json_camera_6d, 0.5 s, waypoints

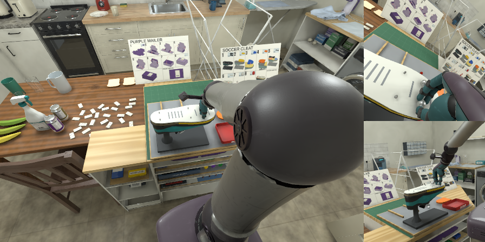R 95 -31 721, 0 66 75, 5 -75 66, 9, tips 15 33 124, 24 56 125, 6 59 126, -10 42 56, -22 41 51. Base. Camera 755, 0 -65 -76
{"arm": {"position": [0.095, -0.031, 0.721], "rotation": [-0.999, -0.038, 0.033, 0.050, -0.751, 0.658], "gripper": 0.009, "thumb": [0.015, 0.033, 0.124], "index": [0.024, 0.056, 0.125], "middle": [0.006, 0.059, 0.126], "ring": [-0.010, 0.042, 0.056], "little": [-0.022, 0.041, 0.051]}, "base": [0.000, 0.000, 0.000]}

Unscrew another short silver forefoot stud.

{"arm": {"position": [0.096, -0.030, 0.721], "rotation": [-0.894, 0.336, -0.297, -0.448, -0.677, 0.585], "gripper": 0.000, "thumb": [0.013, 0.044, 0.120], "index": [0.023, 0.052, 0.124], "middle": [0.006, 0.052, 0.123], "ring": [-0.011, 0.042, 0.056], "little": [-0.021, 0.040, 0.052]}, "base": [0.000, 0.000, 0.000]}
